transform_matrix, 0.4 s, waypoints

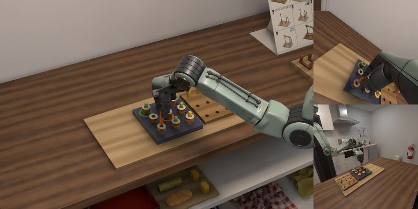R 530 293 118, 0 0 -100, 99 -11 0, 0, tips 19 43 149, 22 67 151, 8 53 80, -13 50 71. Camera -551 975 1174, 66 -41 -63, -50 -87 3
matrix: 0.113 0.994 -0.002 0.530 0.994 -0.113 -0.004 0.293 -0.005 -0.001 -1.000 0.118; gripper: 0.000; thumb: 0.019 0.043 0.149; index: 0.022 0.067 0.151; middle: 0.008 0.053 0.080; ring: -0.013 0.050 0.071

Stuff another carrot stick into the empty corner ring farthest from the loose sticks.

matrix: 0.112 0.994 -0.003 0.530 0.994 -0.112 0.000 0.292 0.000 -0.003 -1.000 0.114; thumb: 0.020 0.049 0.147; index: 0.023 0.060 0.149; ring: -0.013 0.049 0.072
